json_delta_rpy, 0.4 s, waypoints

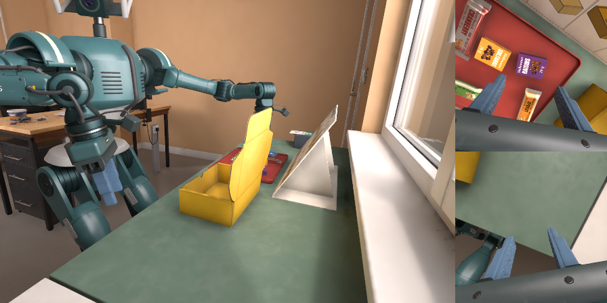R 369 -306 139, 17 14 -98, 59 -81 -2, 48. L 510 268 110, 1 0 -100, 35 -94 1, 72. Base. Camera 765 -640 380, -38 87 -30, 91 41 3

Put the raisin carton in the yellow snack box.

{"right": {"position": {"x": 0.1, "y": 0.1, "z": 0.0}}, "left": {"position": {"x": -3.9, "y": -1.7, "z": -90.9}, "rotation": {"roll": 0.0, "pitch": 0.1, "yaw": 0.5}}, "base": {"forward": 0.0, "left": -0.1, "turn_left": 0.0}}
